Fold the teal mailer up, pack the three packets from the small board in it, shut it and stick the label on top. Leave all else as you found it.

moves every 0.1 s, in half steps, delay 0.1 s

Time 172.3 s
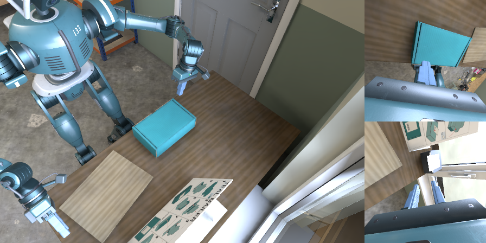C556 R423707288555562444544422456031e325652344 L507705428482597482431474433000e501680506

R535536475481500481500
R543542470479500477500
R547548468477498475500
R545548468475498473500
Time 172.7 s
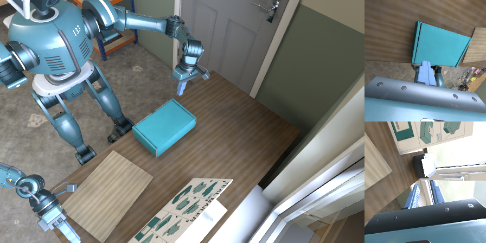C556 R432716282564544436531410469031e331666342 L507705428482597482431474433000e501680506

R543546470475500475500
R541542470477500475500
R537534474479500477500
R531528475483500481500
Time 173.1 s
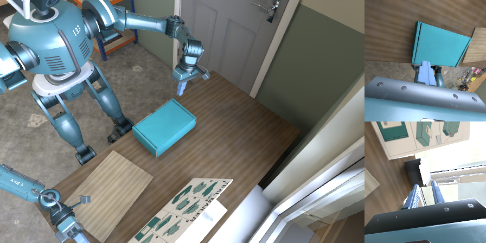C556 R442725275570520431514402485031e340689345 L507705428482597482431474433000e501680506

R529522475485500485500
R527520473490500492500
R527516471
R529508469498502498500
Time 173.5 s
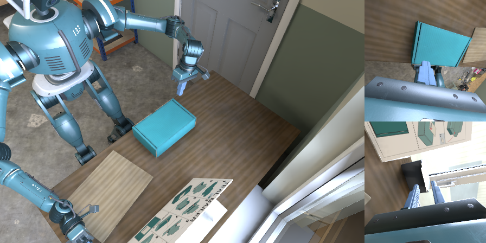C556 R448729269571510431507401493031e351700350 L507705428482597482431474433000e501680506

R531508471
R529506473
R523502475
R513498485
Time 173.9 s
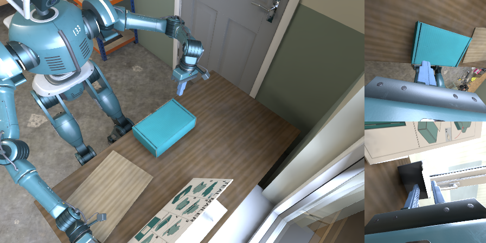C556 R454731264571509430506400493031e366698352 L507705428482597482431474433000e501680506

hold
hold
R500500500500500500489
R500500500
